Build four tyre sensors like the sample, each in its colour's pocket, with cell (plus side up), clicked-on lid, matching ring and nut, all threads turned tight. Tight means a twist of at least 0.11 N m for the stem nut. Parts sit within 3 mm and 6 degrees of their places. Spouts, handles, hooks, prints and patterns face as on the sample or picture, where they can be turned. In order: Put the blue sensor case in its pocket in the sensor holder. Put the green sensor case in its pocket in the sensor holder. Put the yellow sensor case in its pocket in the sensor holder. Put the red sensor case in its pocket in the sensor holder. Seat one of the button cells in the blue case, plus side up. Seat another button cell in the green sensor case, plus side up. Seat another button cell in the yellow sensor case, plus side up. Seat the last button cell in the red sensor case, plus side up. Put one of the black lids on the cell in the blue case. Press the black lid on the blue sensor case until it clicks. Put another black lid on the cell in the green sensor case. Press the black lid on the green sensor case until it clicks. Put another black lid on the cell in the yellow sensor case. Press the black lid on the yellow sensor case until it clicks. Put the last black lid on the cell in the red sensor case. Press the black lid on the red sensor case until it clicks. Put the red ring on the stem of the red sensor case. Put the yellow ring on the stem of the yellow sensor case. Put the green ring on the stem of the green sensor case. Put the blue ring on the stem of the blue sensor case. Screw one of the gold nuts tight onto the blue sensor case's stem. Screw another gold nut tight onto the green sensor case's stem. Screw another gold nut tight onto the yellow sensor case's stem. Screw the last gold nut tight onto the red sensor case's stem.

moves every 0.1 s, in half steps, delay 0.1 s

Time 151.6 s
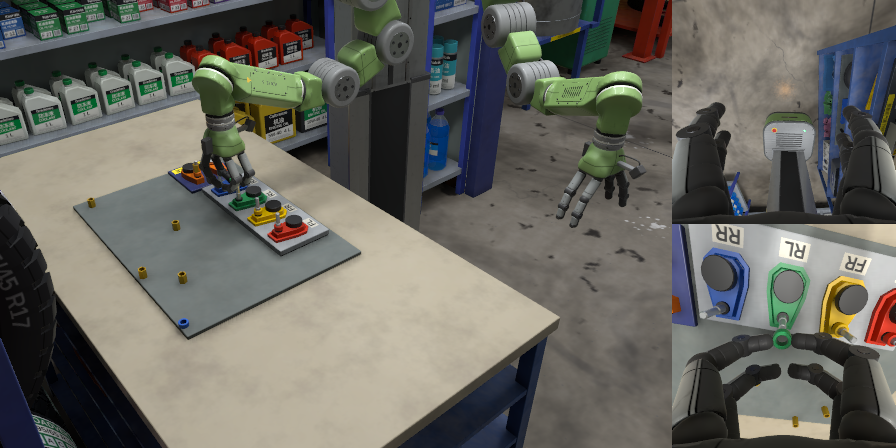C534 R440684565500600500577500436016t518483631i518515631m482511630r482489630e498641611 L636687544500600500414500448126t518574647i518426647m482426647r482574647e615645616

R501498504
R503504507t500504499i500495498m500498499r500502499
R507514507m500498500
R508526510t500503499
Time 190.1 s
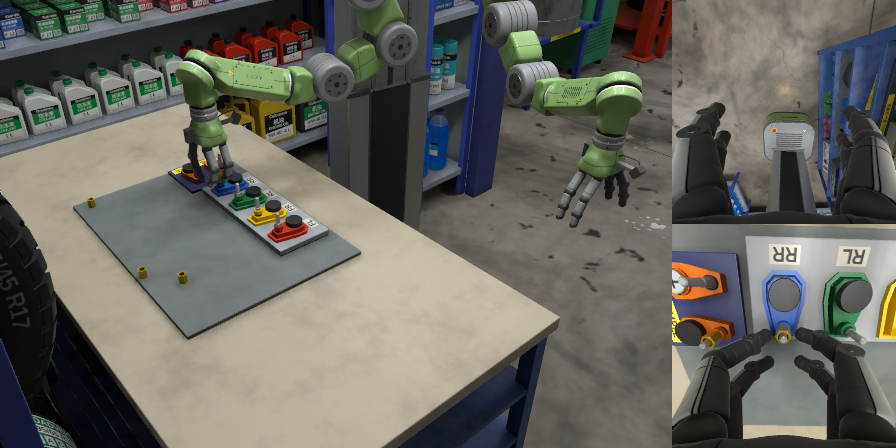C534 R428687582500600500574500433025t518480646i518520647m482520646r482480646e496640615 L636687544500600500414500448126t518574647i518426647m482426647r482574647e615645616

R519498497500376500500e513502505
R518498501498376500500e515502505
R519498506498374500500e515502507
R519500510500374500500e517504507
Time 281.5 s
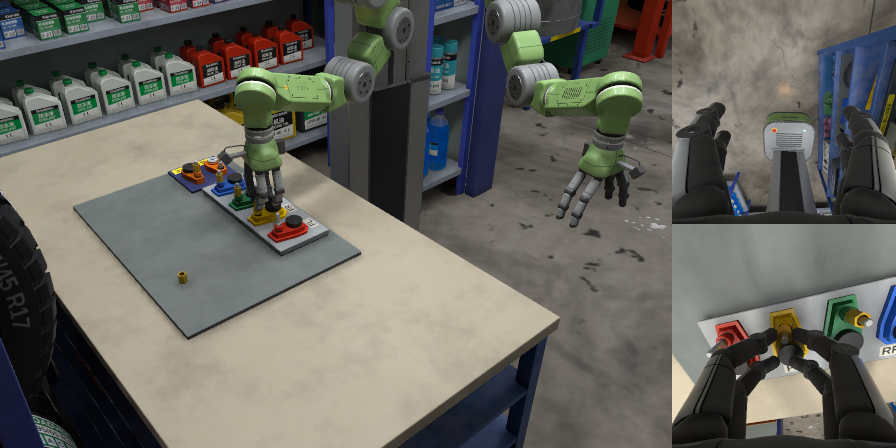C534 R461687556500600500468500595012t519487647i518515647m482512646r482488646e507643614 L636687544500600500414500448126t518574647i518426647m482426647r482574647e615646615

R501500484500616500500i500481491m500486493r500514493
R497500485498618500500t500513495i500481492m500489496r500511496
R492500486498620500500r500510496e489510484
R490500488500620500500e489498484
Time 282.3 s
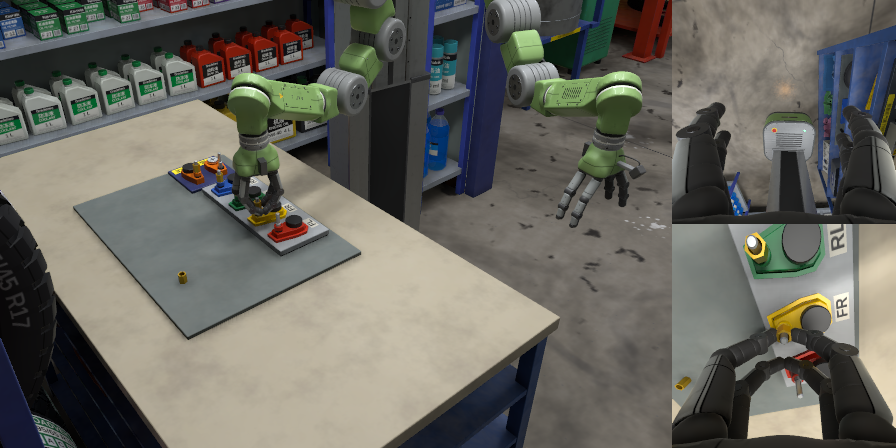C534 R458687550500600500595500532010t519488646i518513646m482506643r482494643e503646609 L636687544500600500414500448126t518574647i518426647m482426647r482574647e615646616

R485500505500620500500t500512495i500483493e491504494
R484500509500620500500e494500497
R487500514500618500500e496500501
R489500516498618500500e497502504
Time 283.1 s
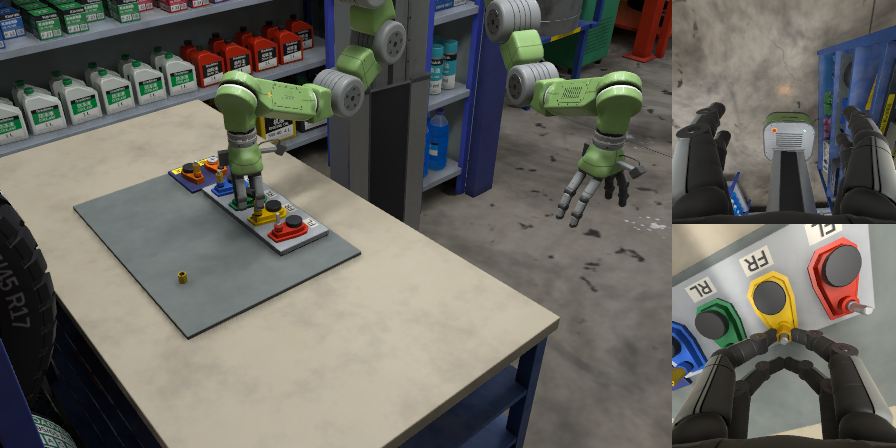C534 R452687553500600500520500402010t518488646i518513646m482506643r482494644e501647609 L636687544500600500414500448126t518574647i518426647m482426647r482574647e615646616

R507500520500620500500i500484494m500492496e510502514
R511500518500620500500t500511495e512502514
R513500517500620500500r500508496e514502515
R516502513500616500500e512508512
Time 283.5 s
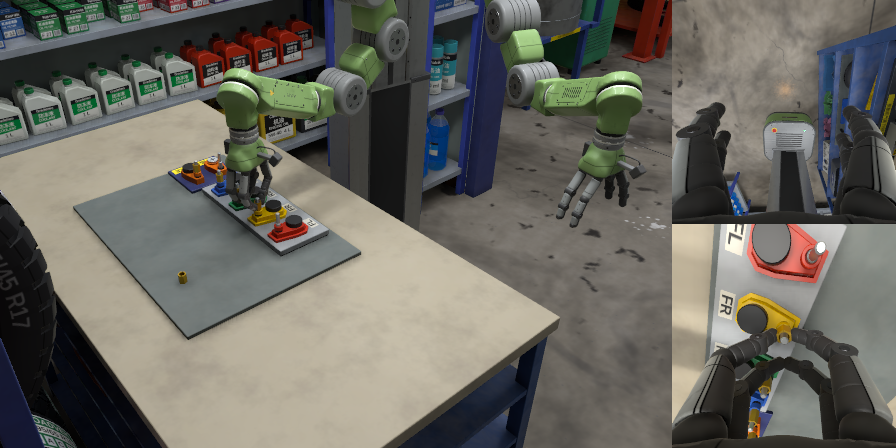C534 R453687557500600500440500420010t518488646i518514646m482506643r482494644e503647611 L636687544500600500414500448126t518574647i518426647m482426647r482574647e615646616

R515500509500602500500e509512508
R513500506500582500500
R508500503500550500500
hold
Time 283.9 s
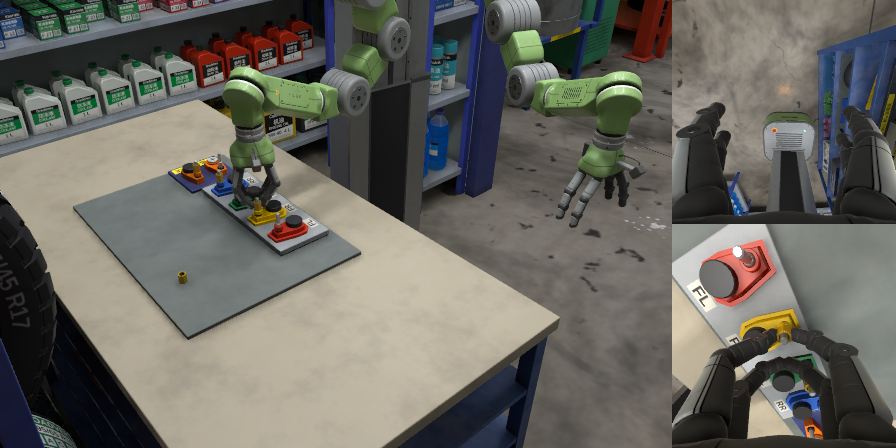C534 R456687559500600500402500480010t518488646i518514646m482506643r482494644e505649613 L636687544500600500414500448126t518574647i518426647m482426647r482574647e615646615

hold
hold
Rt500506498i500491497m500496498r500505498
R500498502500496500500t500499500i500499500m500499500r500501500
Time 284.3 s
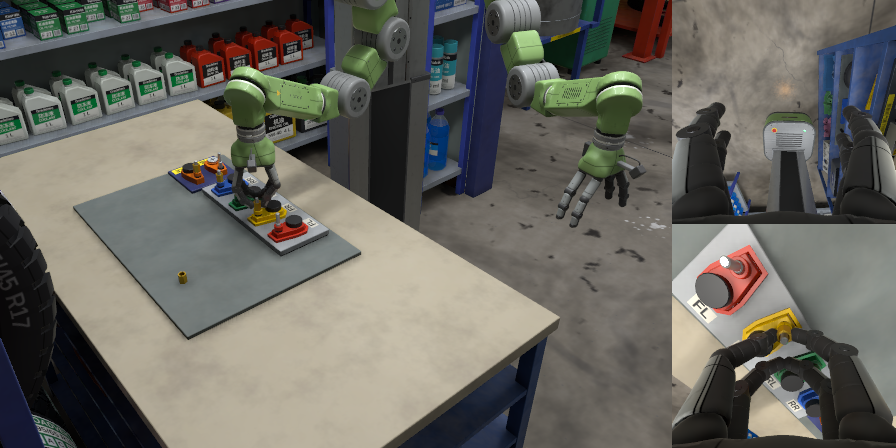C534 R456687559500600500401500489010t518488646i518514646m482506643r482494644e505650613 L636687544500600500414500448126t518574647i518426647m482426647r482574647e615646615

R498498502500476500500i500501500m500501500r500499500
R494498501500450500500t500499500i500502500m500501500r500498500
R488498498500418500500t500498500i500502500m500502500r500498500
R485498495500392500500t500497500i500502500m500503500r500497500
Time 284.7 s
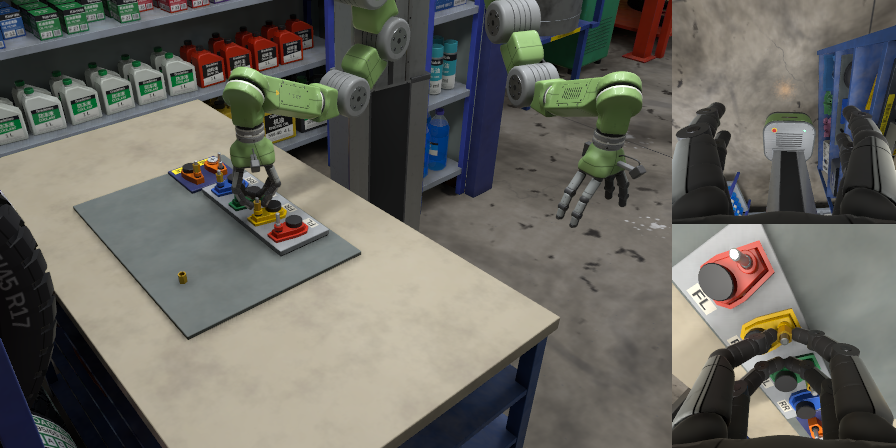C534 R456687558500600500404500472014t518486646i518516647m482507644r482493644e504649613 L636687544500600500414500448126t518574647i518426647m482426647r482574647e615646615

R485498491498380500500t500494500i500506500m500509501r500491501
R490496488498378502500i500505500m500510502r500490502e495476493
R495496485498378502500i500502500m500509502r500491502e495472493 Le500494498
R497498483500378500500e496474491
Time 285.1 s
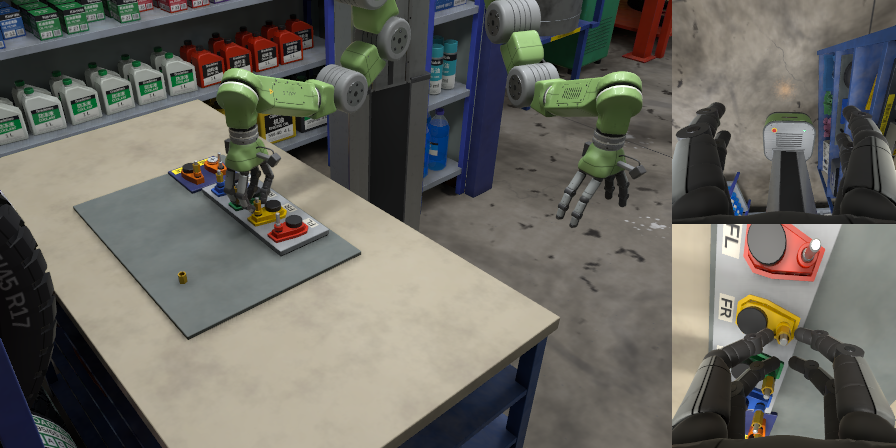C534 R453687556500600500454500411024t518481646i518521647m482514645r482485645e503644611 L636687544500600500414500448126t518574647i518426647m482426647r482574647e615646615

R501500484500378500500m500503501r500497501e496478491 Le500500500
R505496485498382502500t500502500i500497500m500499501r500502501e499484494
R508500489500402500500t500508500i500492500m500493500r500508500e501494496
R507498495500430500500t500510500i500495500m500496500r500505500
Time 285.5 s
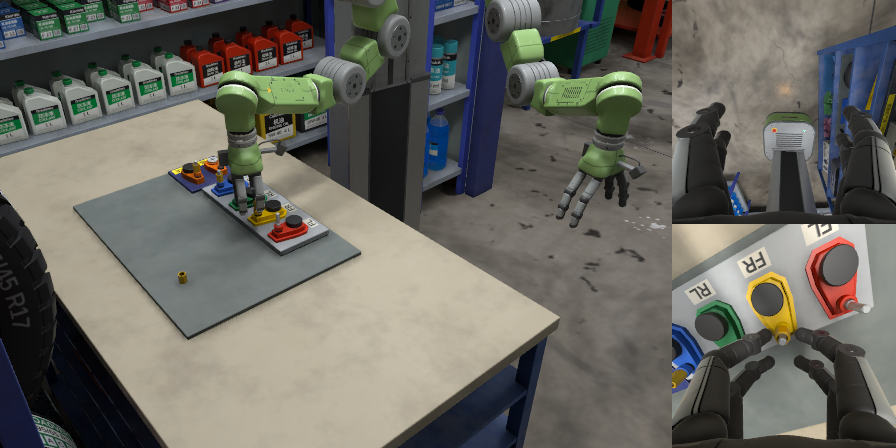C534 R453687552500600500538500407024t518480646i518520647m482519646r482481647e502640610 L636687544500600500414500448126t518574647i518426647m482426647r482574647e615645616

R504498499500462500500t500505500i500495500m500495500r500505500
Rt500498500m500496500r500504500
Ri500499500m500495500
R500498502498506500500t500514495i500484493m500486494r500515493
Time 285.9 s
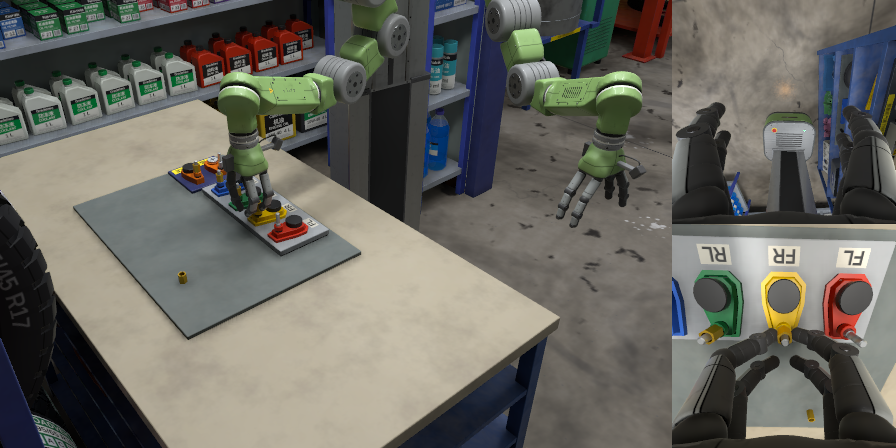C534 R453687551500600500566500425014t518486647i518515647m482513647r482487647e502639609 L636687544500600500414500448126t518574647i518426647m482426647r482574647e615645616

R497498506498532500500t500526488i500469482m500472483r500529483
R494500511500562500500t500532482i500459472m500465474r500536474
R495500515500592500500t500528483i500460473m500470478r500530478
R496500520500610500500t500527485i500462476m500472481r500529481
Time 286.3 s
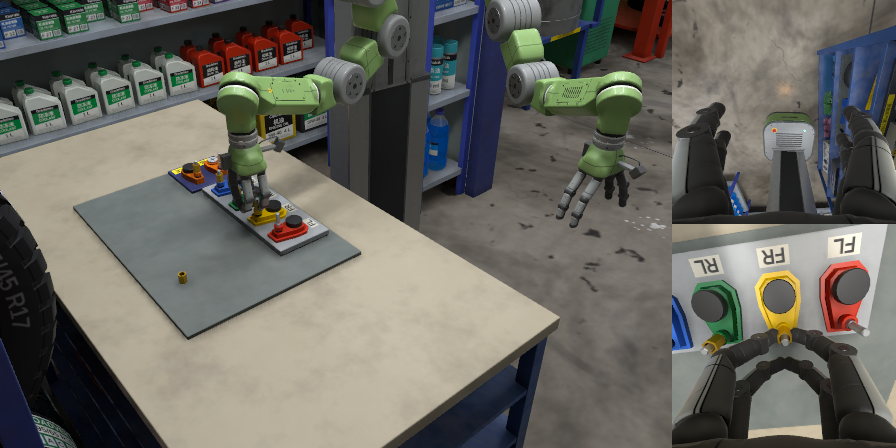C534 R453687552500600500548500412009t518489646i518513646m482505643r482496643e502640609 L636687544500600500414500448126t518574647i518426647m482426647r482574647e615645616

R500502520500616500500t500526486i500463478m500473483r500527482
R502502521500618500500t500525486i500464478
R507502520500620500500m500474483r500526483
R509502518500614500500
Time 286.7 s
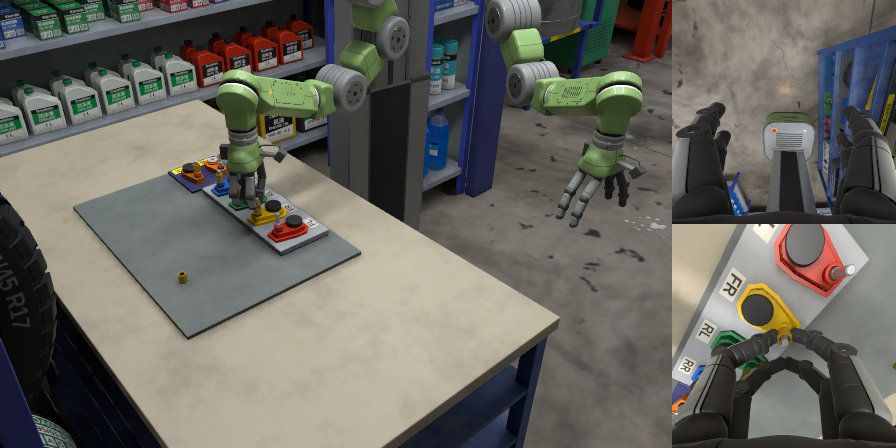C534 R453688556500600500460500408009t518489646i518513646m482505643r482496643e503647611 L636687544500600500414500448126t518574647i518426647m482426647r482574647e615645616

R510502512500588500500e507508507 Le500500498
R507502507500558498500
R505502505500530498500
hold
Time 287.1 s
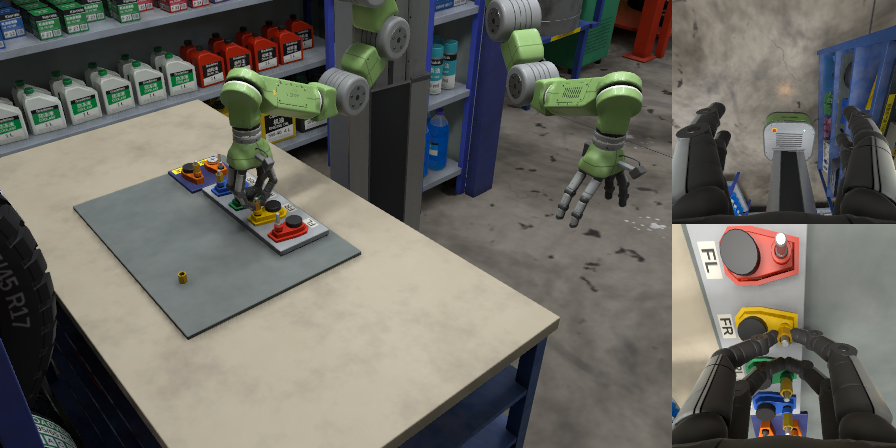C534 R454688558500600499418500443009t517489646i518513646m482505643r482496643e504648612 L636687544500600500414500448126t518574647i518426647m482426647r482574647e615645616

hold
Rt502525487i499465479m500474484
Rt502519491i499472486m500480489r500520489
R502500502t501507498i500490497m500493497r500507497
R502498502t500499500i500501500m500501500r500499500
R502496502
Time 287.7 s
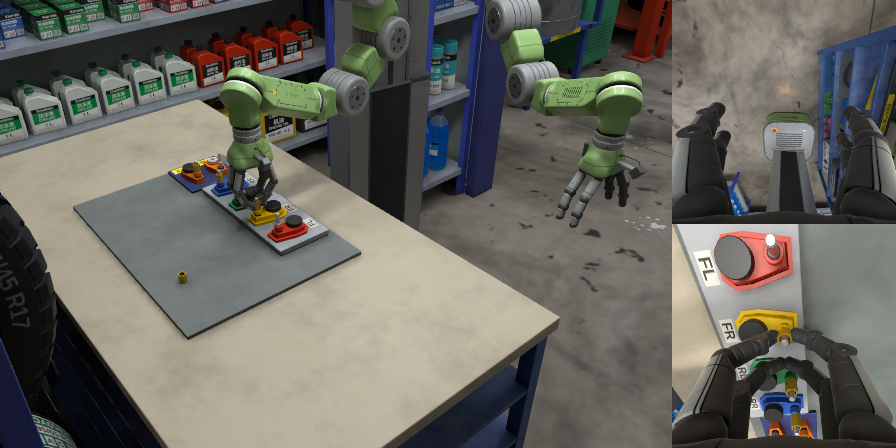C534 R454688558500600499416500445010t517488647i518514647m482506644r482495644e504648612 L636687544500600500414500448126t518574647i518426647m482426647r482574647e615645616

Rt500499499i500501499m500501499r500499499
R500496502t500498499i500501499m500501499r500498499
Rt500495500i500505500m500506501r500493501
Rt501492500i500507500m500510502r500489502
Rt501495501i500504501m500510503r500489503
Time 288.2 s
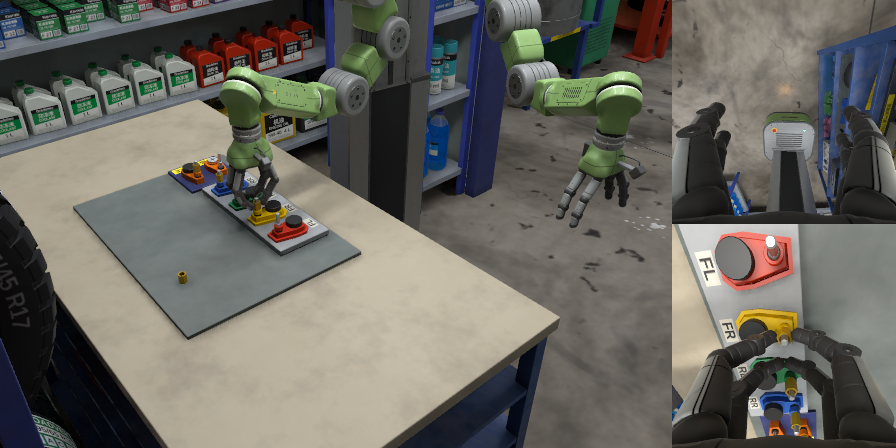C534 R454687558500600500416500445017t517484646i518517646m482509643r482491643e504648612 L636687544500600500414500448126t518574647i518426647m482426647r482574647e615645616

Rt501498500m500508502r500492502
Rt501500500
Rr500497501
hold
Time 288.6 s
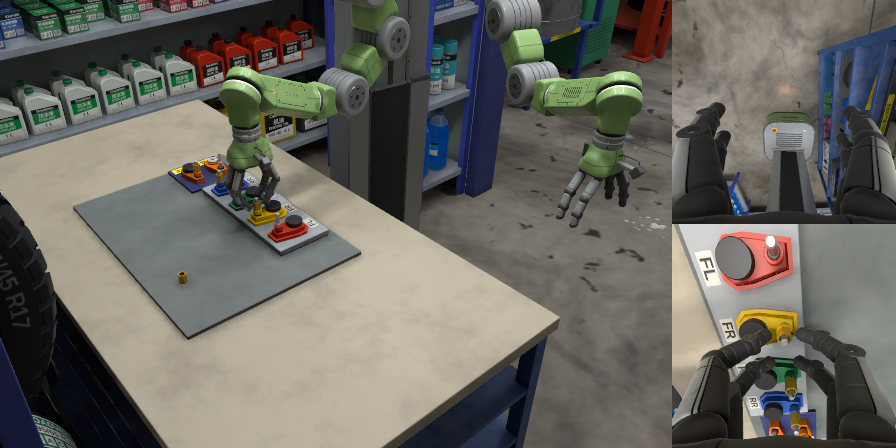C534 R454687558500600500416500445026t518479646i518521647m482520646r482481646e504648612 L636687544500600500414500448126t518574647i518426647m482426647r482574647e615645616

hold
R500496502
R500490502
R500478502e500476500 Le500500498
R500470502500498500500e500464500 Le501500496
